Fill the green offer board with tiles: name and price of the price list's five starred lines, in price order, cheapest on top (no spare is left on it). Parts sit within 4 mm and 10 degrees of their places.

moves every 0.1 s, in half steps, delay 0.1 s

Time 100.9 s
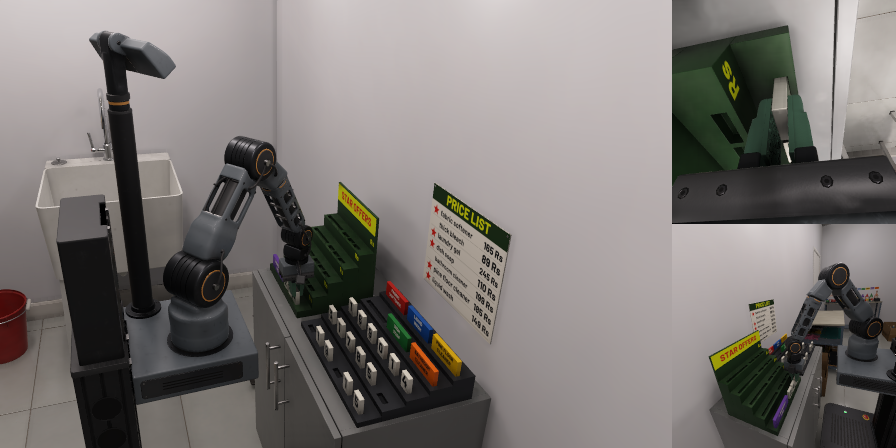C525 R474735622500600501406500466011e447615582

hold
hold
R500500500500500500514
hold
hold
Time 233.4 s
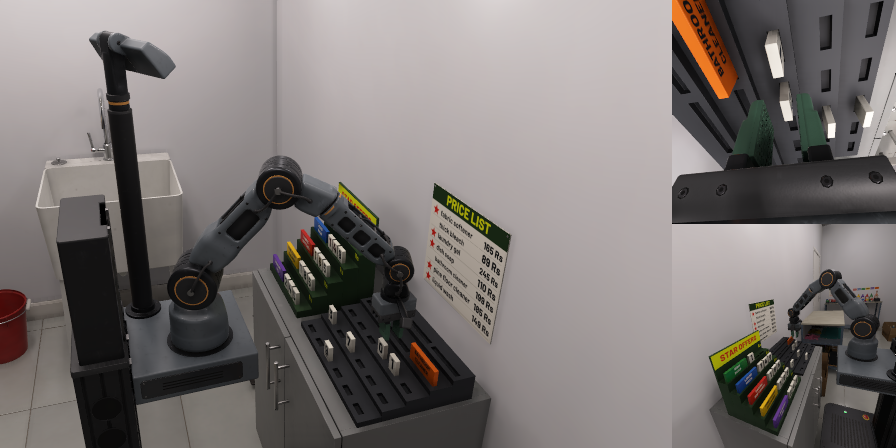C525 R539719537500600501406500466025e470616540

R511540485
R502522499
hold
R500500500
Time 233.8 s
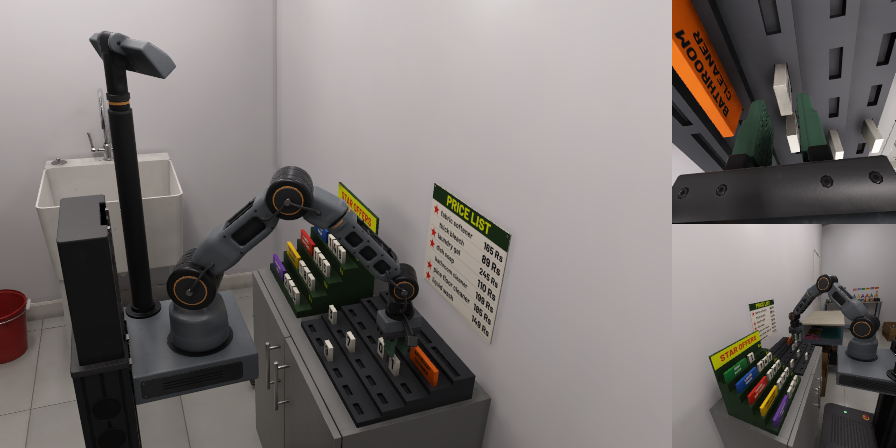C525 R540723537500600501406501466025e474619539

hold
R500502500
R500512500
R500524500
R500530500
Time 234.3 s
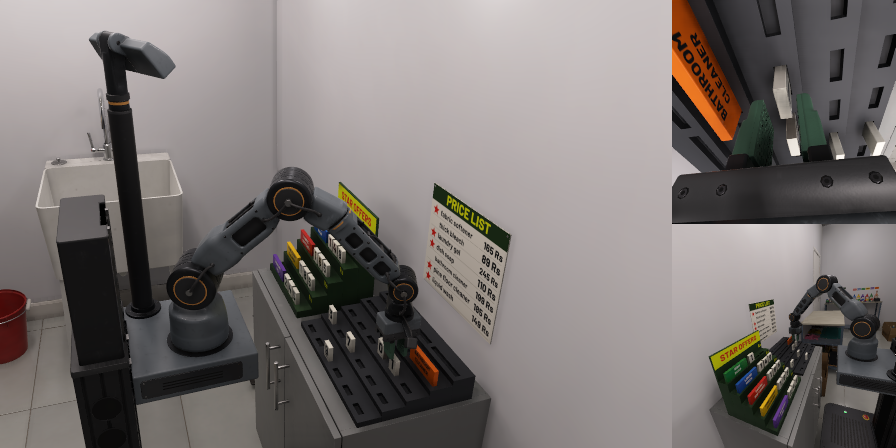C525 R540726537500600501406500466025e475620539

R500526500
R500516500
hold
hold
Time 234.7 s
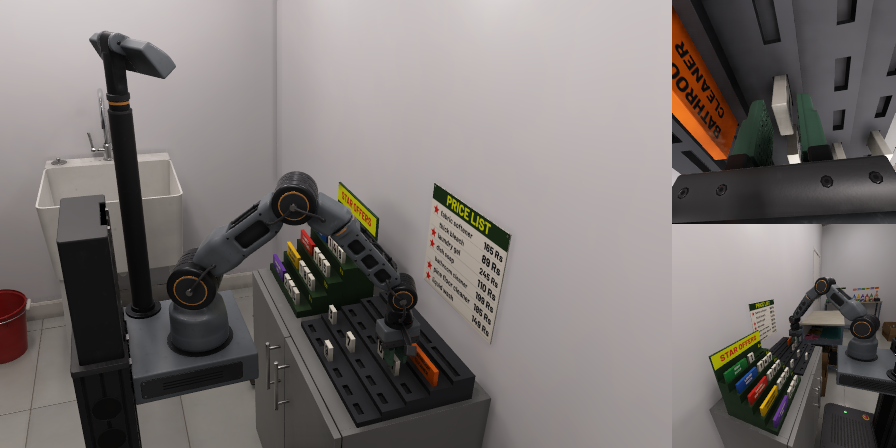C525 R540729537500600501406501466025e477622539

R500500500500500500475
hold
hold
hold
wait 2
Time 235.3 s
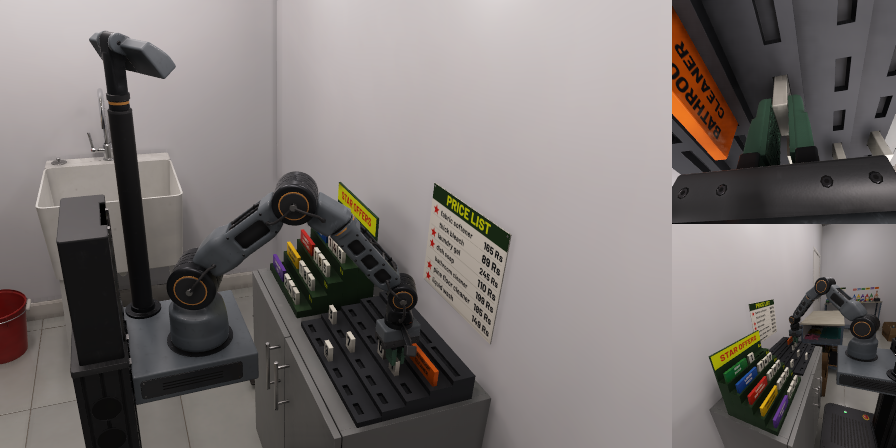C525 R540729537500600501406500466011e477622539

hold
hold
R500480500
R500460503
R495438512
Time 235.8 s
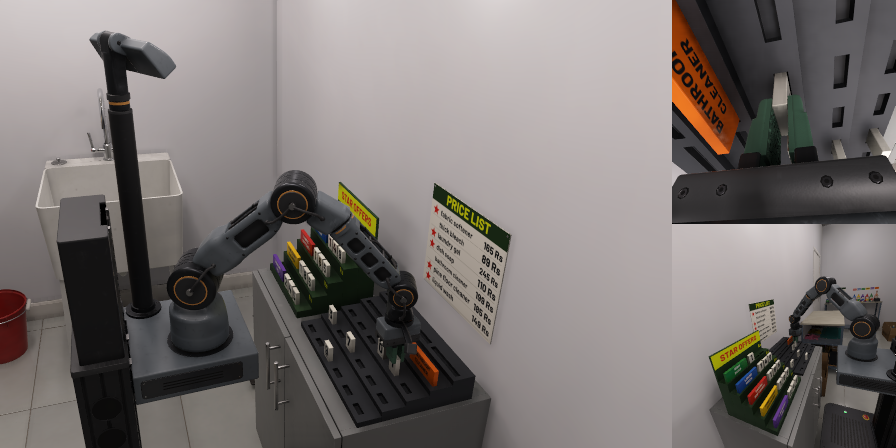C525 R540724537500600501406501466011e475620539

R493424525
R488420547
R484428570502500499500
R481444584
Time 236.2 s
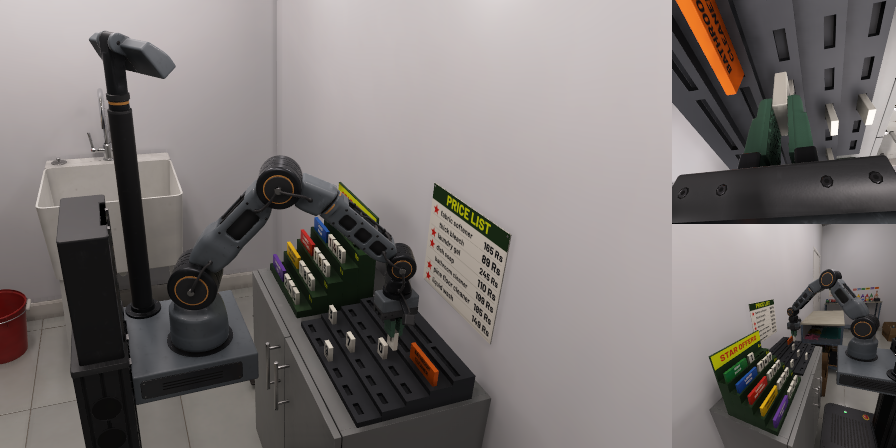C525 R537707549501600501406502467011e465612543

R477456592500500497500
R480464598502500496500
R478470599503500495500
R477474601503500495500
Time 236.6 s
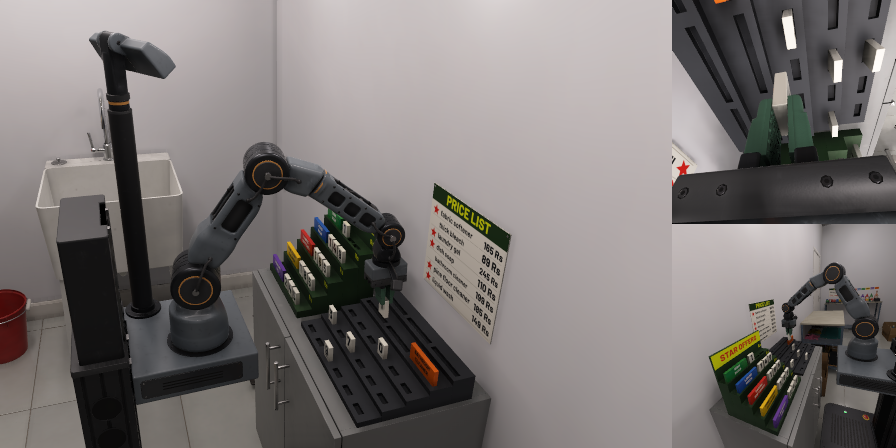C525 R532700568504600502406505467011e458608550

R477476601
R478476602503500495500
R478476599503500495500
R477474601503500495500
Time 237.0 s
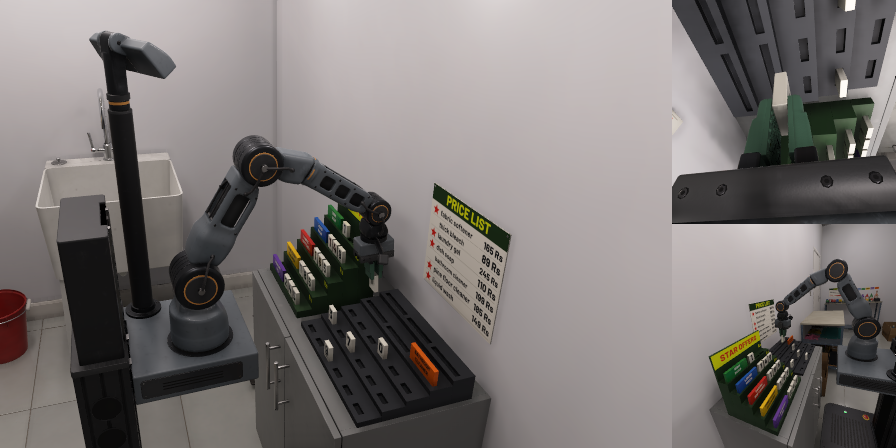C525 R527695590508600503406509467011e453606556

R478476599503500495500
R478476599503500495500
R478476599
R478476599502500496500
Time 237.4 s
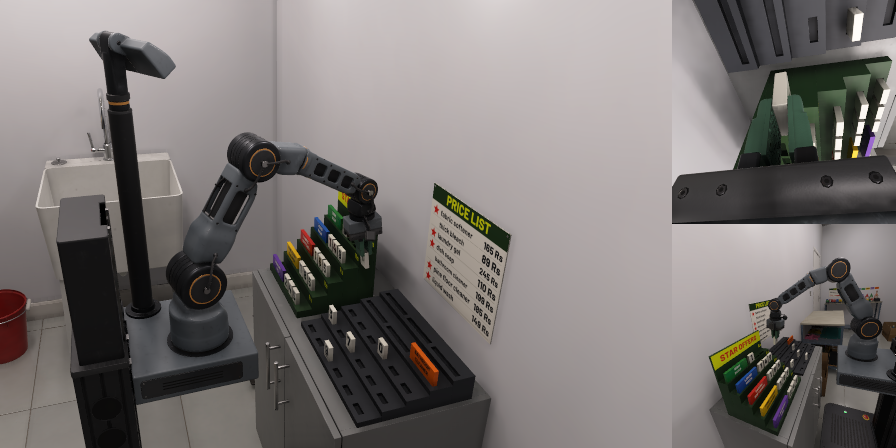C525 R521689612512599505406513467011e451607564

R478476602502498496500
R477480601503498497500
R478486599503500497500
R481496597
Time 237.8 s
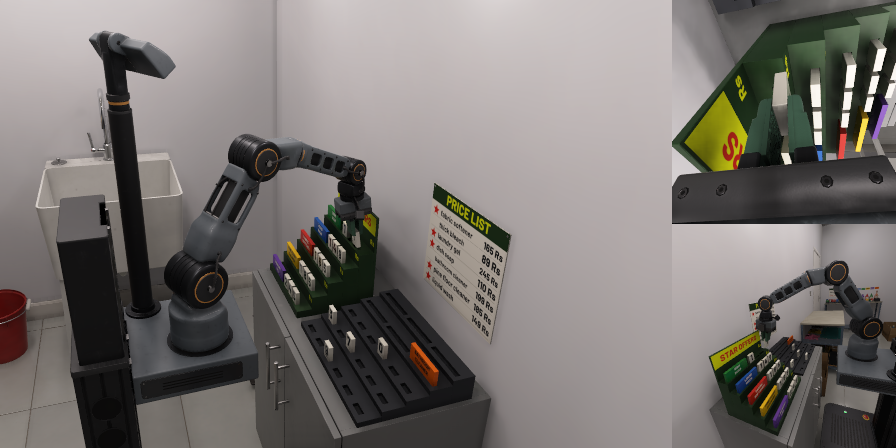C525 R515685637515599506407516467011e451611573

R486510590
R493524559
R500530527
R501520507
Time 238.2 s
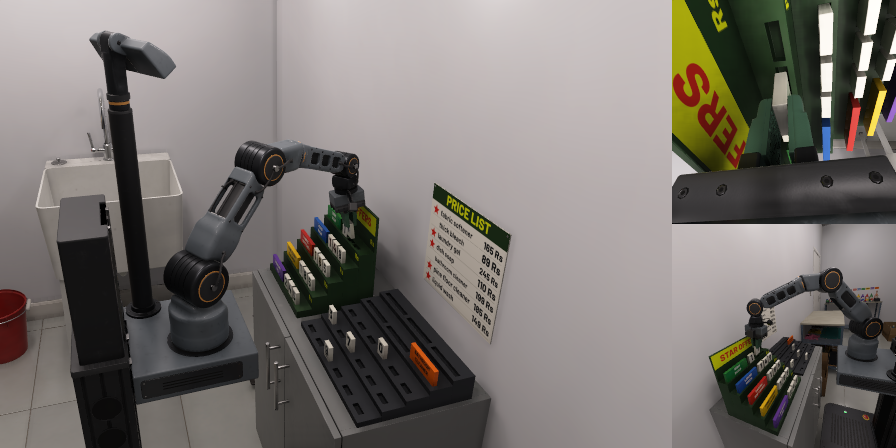C525 R514690648514599506407516467011e454618582

R501508502
hold
hold
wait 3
R500504500
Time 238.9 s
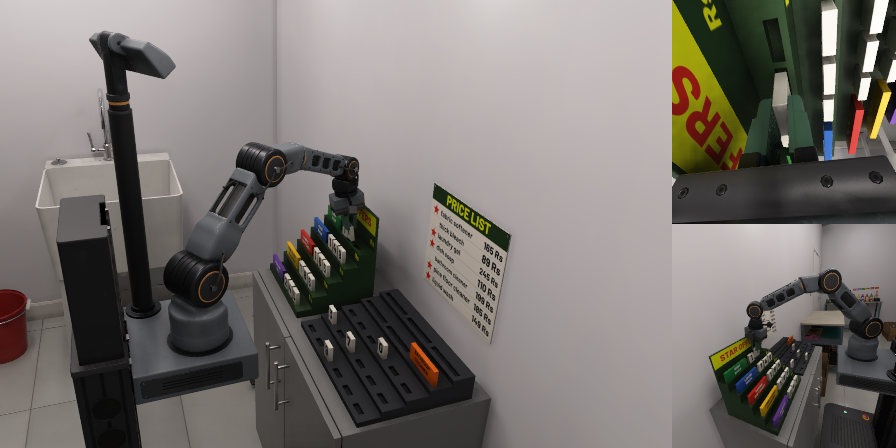C525 R514690648515599506407516467011e454618582

R501508502
R500512500
R502510499
R502510499
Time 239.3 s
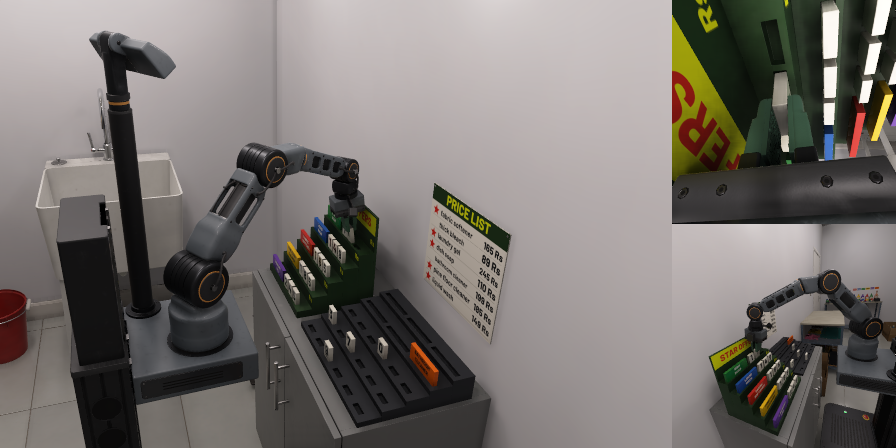C525 R514693648515599506407516467011e454619582

R501510502
R501508502
R500504500
hold
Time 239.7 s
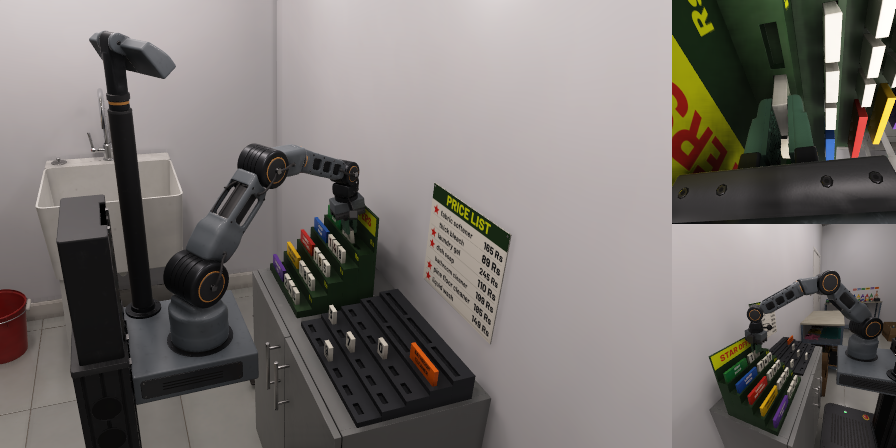C525 R514694648515599506407516467011e455619583

hold
R500500500500500500520
hold
hold
hold
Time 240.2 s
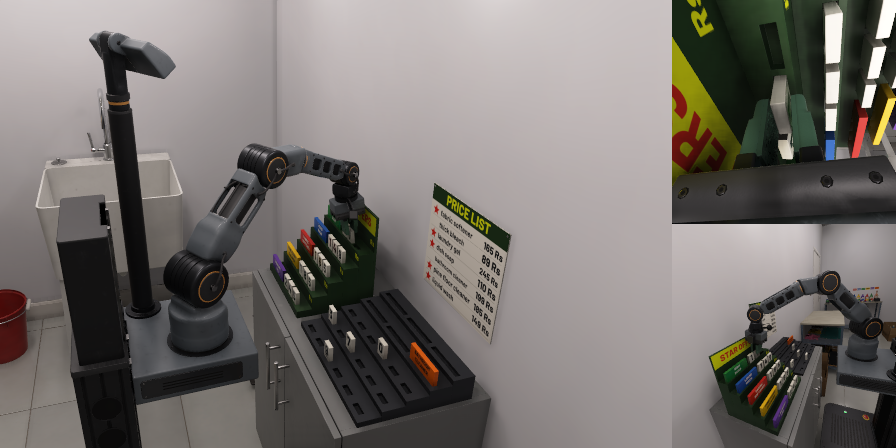C525 R514694648515599506407516467025e455619583

hold
hold
R500498500
R499482498
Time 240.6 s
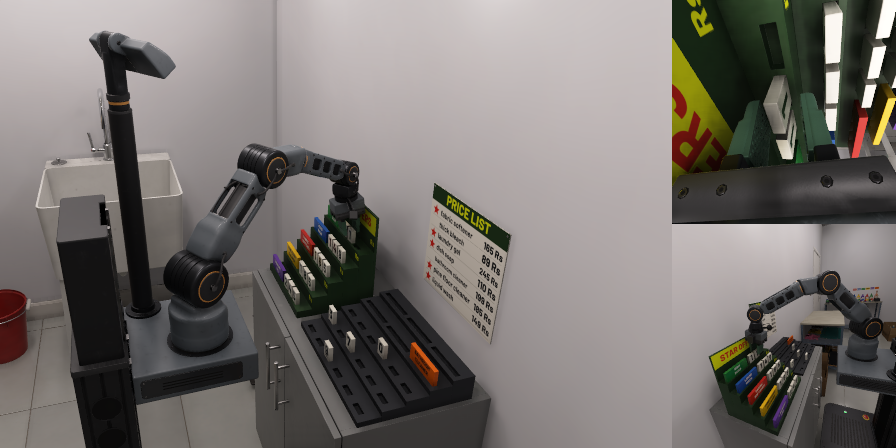C525 R514694648515599506407516467031e455619583

R499466493
R501470467
R504486438498500501494
R506502412
